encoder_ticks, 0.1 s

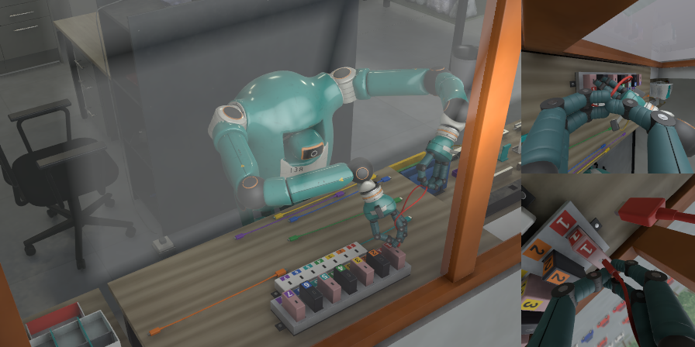R joints 86 38 -54 88 61 -78 10, 616 -29 119, 47 22 -85, 48 75 46, 0, tips 0 -4 141, 12 11 146, -12 -8 141. L joints 104 59 -72 78 -57 59 -50, 604 68 259, 24 -67 -71, -6 -74 67, 0, tips 0 5 128, 12 -5 130, -12 -5 130. Torso joints 467. Base. Camera 1543 -1010 1233, -72 42 -55, 53 85 -4
3021,2483,1434,3045,2737,1156,2161,0,0,-4,141,12,11,146,-12,-8,141,3229,2725,1231,2940,1398,2716,1477,0,0,5,128,12,-5,130,-12,-5,130,467,0,0,2048

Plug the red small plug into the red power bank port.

3018,2485,1436,3035,2745,1161,2144,0,0,24,120,12,-18,129,-12,-25,128,3229,2724,1231,2940,1398,2716,1477,0,0,-5,121,12,4,124,-12,5,124,467,0,0,2048
